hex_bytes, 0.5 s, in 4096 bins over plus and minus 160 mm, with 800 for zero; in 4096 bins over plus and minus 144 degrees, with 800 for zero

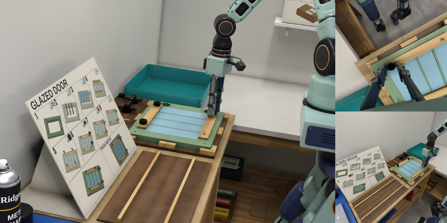R 215 628 1737, 0 100 0, -44 0 -90, 34. Base. Camera 1534, 3 35 93, 100 -9 0

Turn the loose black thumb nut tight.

800807804800801A70E25800800800
